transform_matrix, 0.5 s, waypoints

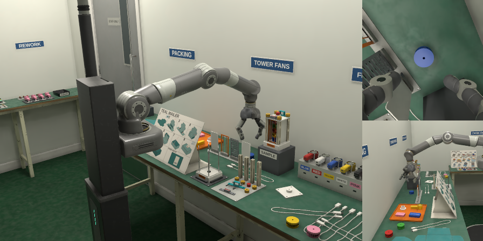R 800 103 140, -1 0 -100, 91 -42 -1, 64, tips 0 -45 176, 30 125 157, 0 42 178, -30 125 157. Base. Camera -496 -1415 881, 46 83 -31, 87 -50 -4
matrix: 0.421 0.907 -0.007 0.800 0.907 -0.421 -0.001 0.103 -0.004 -0.006 -1.000 0.140; gripper: 0.064; thumb: 0.000 -0.045 0.176; index: 0.030 0.125 0.157; middle: 0.000 0.042 0.178; ring: -0.030 0.125 0.157
base: 0.000 0.000 0.000

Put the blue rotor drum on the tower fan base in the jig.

matrix: 0.420 0.908 0.000 0.802 0.908 -0.420 -0.001 0.102 0.000 0.000 -1.000 0.031; thumb: 0.000 -0.044 0.176
